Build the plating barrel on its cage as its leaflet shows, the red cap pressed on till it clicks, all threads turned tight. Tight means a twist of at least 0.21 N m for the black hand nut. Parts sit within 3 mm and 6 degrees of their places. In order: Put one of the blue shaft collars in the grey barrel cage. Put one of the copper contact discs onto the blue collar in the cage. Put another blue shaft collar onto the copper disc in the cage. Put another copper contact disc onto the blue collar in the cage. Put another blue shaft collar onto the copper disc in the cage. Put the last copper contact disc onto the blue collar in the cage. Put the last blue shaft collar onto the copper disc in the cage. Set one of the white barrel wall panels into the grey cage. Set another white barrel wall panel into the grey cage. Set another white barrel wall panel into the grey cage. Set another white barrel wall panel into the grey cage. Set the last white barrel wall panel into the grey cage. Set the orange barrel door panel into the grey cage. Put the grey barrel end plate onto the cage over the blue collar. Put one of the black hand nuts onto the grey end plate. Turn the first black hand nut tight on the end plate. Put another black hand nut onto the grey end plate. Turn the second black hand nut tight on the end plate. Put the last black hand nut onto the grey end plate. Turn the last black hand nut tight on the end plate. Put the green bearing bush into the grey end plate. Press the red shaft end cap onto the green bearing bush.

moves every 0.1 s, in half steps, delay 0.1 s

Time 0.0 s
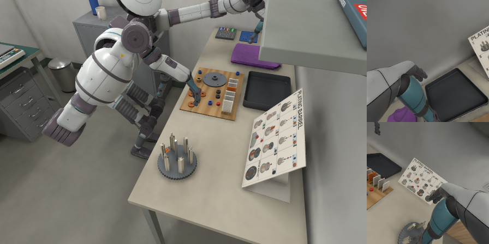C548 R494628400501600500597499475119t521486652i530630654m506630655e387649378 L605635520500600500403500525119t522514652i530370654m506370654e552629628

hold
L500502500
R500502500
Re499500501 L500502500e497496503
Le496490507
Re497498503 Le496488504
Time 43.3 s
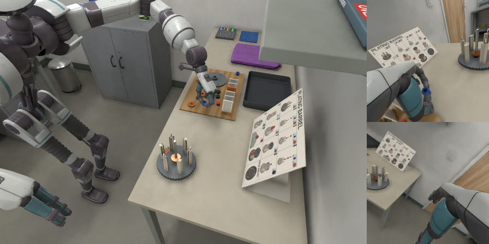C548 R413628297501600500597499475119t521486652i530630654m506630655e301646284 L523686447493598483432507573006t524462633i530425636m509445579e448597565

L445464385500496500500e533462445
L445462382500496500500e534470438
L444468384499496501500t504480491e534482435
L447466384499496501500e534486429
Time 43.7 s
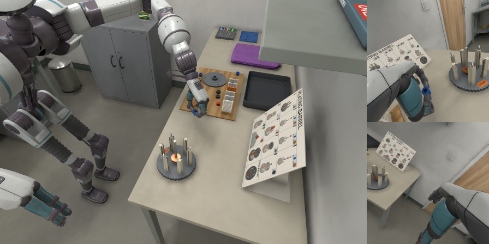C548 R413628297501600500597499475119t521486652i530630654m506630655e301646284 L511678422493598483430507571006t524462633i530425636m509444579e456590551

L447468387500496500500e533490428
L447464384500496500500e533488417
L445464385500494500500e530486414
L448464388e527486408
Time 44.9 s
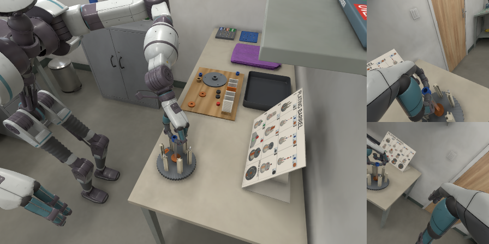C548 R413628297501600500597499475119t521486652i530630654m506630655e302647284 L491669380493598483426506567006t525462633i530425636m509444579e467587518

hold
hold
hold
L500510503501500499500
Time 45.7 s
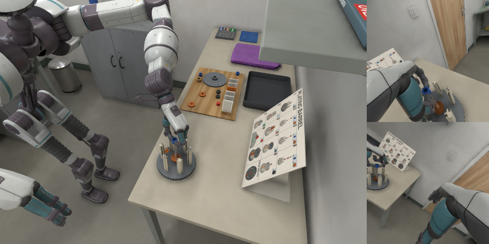C548 R413628297501600500597499475119t521486652i530630654m506630655e302647284 L491675380494599485427506568006t526462633i530425636m509444579e467591517

L500562500500504500500
L500564500
L499564501
L500552500e503534494
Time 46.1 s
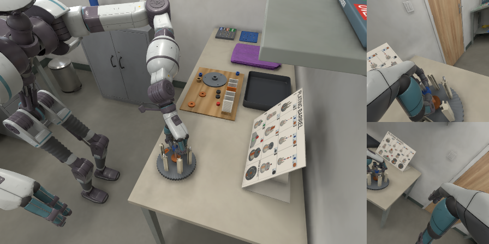C548 R413628297501600500597499475119t521486652i530630654m506630655e301647284 L491688380494599485428506569006t526462633i530425636m509444579e468599516

L500544500
L500526500
hold
hold
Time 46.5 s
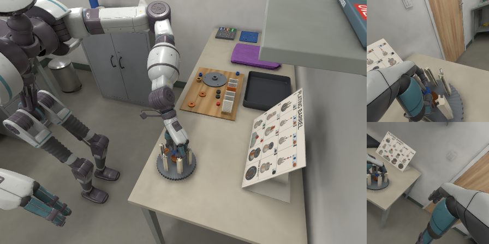C548 R413628297501600500597499475119t521486652i530630654m506630655e301647284 L491693380494599486427506569006t527462633i530425635m509444579e468602515

Lt504480491
hold
L499502501
L499500501t502485493i500516491
Lt500495498i499506498
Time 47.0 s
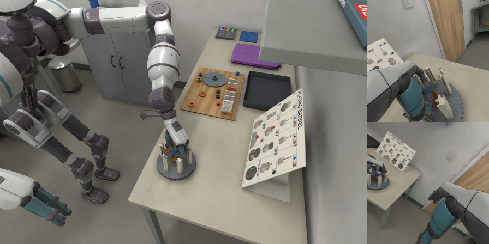C548 R413628297501600500597499475119t521486652i530630654m506630655e302647284 L491693380494599486427505569006t528462633i530425636m509444579e468602515

Lt499500500i501500500
L500500500t500501500i501499500
Lt500501500
Lt500501500i500500499
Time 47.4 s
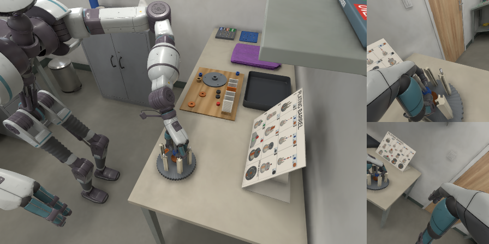C548 R413628297501600500597499475119t521486652i530630654m506630655e302647284 L491693380494599486428506569009t527463634i530424636m509444579e468602515

Lt500503500i500498500
Lt500506501i500496500
Lt500506500i500495500
Lt500504499i500498499
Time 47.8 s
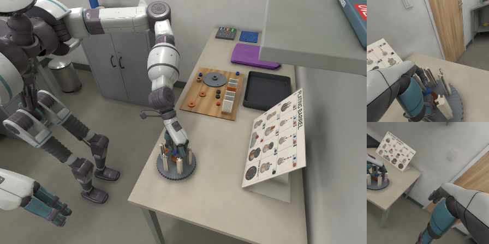C548 R413628297501600500597499475119t521486652i530630654m506630655e301647284 L491693380494599485428506569014t528467634i530421636m509444579e468603515

L500496500
L500476500t499501499i500501500
L501450501e499464504
L501416501t498498500i498499500m500501505e496440510
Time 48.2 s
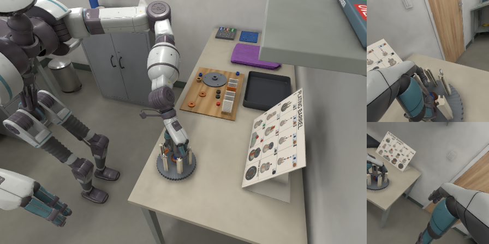C548 R413628297501600500597499475119t521486652i530630654m506630655e302647284 L491690380494599485428506569017t527470633i530420635m509444579e468599516

L501394504t498496500i497498500m500502509e491426517
L508396528m500502509e486430540
L515422558501500501500t498501501i497496500m499500507e481448558
L525468591503498500500t499506501i498493500m499499505e477476579
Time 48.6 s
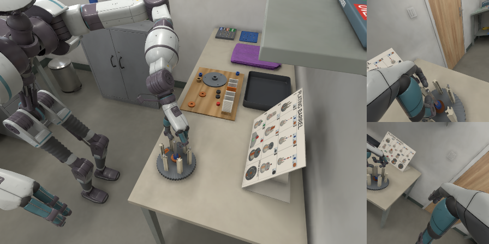C548 R413628297501600500597499475119t521486652i530630654m506630655e301647284 L492670384495599485428507569014t525466633i527418635m509446588e465586524

L532508612503498500500t499509501i498491500e473498592
L535532620503498500500t499508501i498492501m500500502e470510592
L533536619503498500500e466514593
L532530615503496500500t500502500i499498500m500500501e463510588
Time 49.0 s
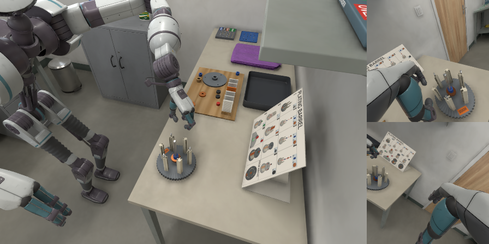C548 R413628297501600500597499475119t521486652i530630654m506630655e302647284 L499671408496599487427506568028t524475634i525408636m508446592e459587544

L531534616504496501500e461510580
L532532618e459514578
L533532619503498500500e456510575
L533534619504496499500e454512571
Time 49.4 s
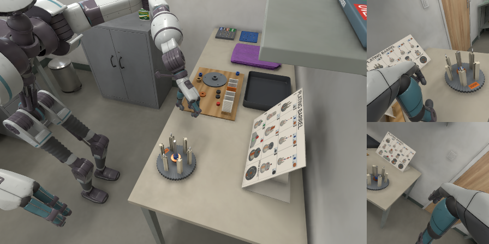C548 R413628297501600500597499475119t521486652i530630654m506630655e302647284 L505678433496599488425505566029t524476634i524407636m508445593e449589562

L533532616e456514563
L531534616503498500500e453516563
L532532618503496500500e454512556
L535530618504496499500e457508548
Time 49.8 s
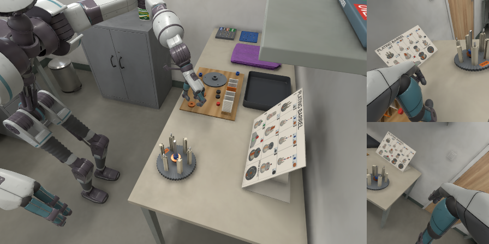C548 R413628297501600500597499475119t521486652i530630654m506630655e302647284 L512685459497599490424504565029t524476634i524407636m508445593e439592576

L533534616e456520549
L532534618503498500500e456534546
L532536618504496501500e456540544
L533526610504496499500e463520534
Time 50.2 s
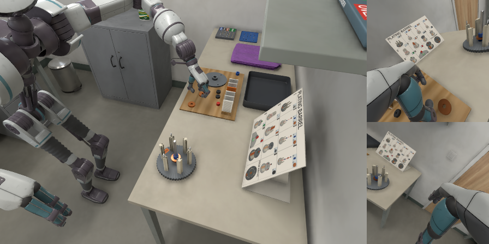C548 R413628297501600500597499475119t521486652i530630654m506630655e301646284 L520692484497600492423503564030t524476634i524407636m508445593e429598586

L525538602e472516525
L519534571501498499500e482516515
L513530538501498499500e497512503
L504524516
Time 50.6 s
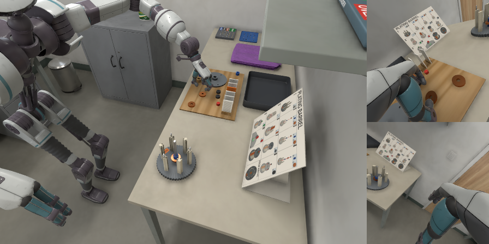C548 R413628297501600500597499475119t521486652i530630654m506630655e301646284 L525699503498600493422503562030t524476634i524407636m508445593e425601589

hold
hold
hold
hold
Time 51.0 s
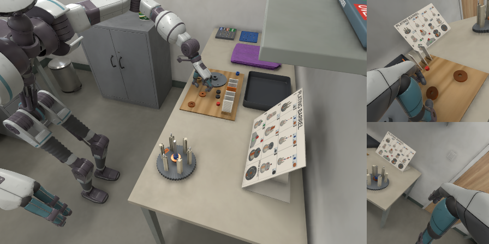C548 R413628297501600500597499475119t521486652i530630654m506630655e302647284 L525701504498600494422502562030t524476634i524407636m508445593e425602589

hold
L506520492
L509538483
L507544484
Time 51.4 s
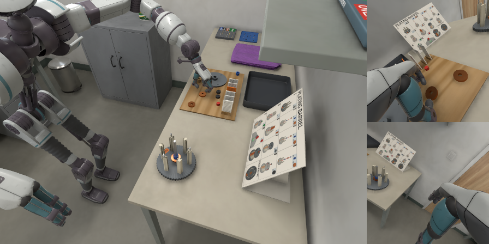C548 R413628297501600500597499475119t521486652i530630654m506630655e302647284 L526705502498600494422502562030t524476634i524407636m508445593e428603587

L504536490t500499499i500502499
L501524499t500495499i501505499
L500510500t500492500i501508500
L500502500t500490500i501510500
